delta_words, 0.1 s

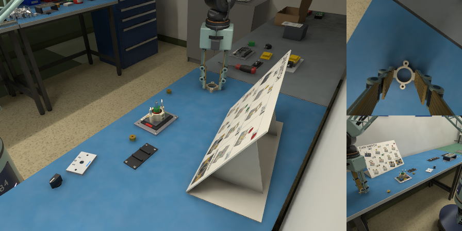R 164 524 950, 1 100 0, 98 -1 -19, 53. Base. Camera 553, 0 59 81, 100 1 0

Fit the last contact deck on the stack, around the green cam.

R left 1 up 15 near 1 close 4 B500500500
